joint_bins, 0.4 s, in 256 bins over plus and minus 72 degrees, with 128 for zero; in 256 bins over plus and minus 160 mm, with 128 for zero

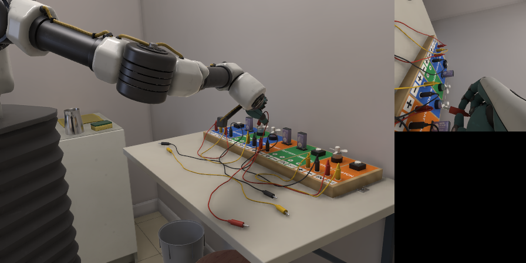R joints -5 71 86 108 -21 -86, 507 -580 990, 63 -33 -70, 67 69 27, 1, tips 18 35 106, 18 56 108, 7 44 64, -10 43 57, -21 41 52. Torso joints 412. Base. Camera -508 -877 1261, 85 44 -28, 45 -89 -5

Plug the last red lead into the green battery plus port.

142 121 98 158 101 58 0 128 128 128 129 128 128 128 128 128 128 128 128 128 128 128 128 128 128 128
